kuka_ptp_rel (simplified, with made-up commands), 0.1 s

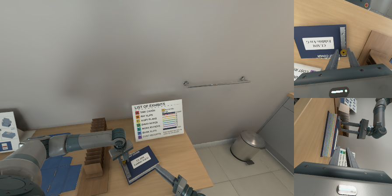R joints 45 28 -114 89 -110 -38 -114, 454 85 102, 34 94 -5, 2 5 100, 24. L joints 29 53 -60 117 50 -85 113, 427 300 77, -1 0 -100, -83 55 1, 34. Torso joints 912. Base. Camera 137 32 853, 75 29 -59, 36 -93 0

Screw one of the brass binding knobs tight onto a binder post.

L: GRIP(17.5)
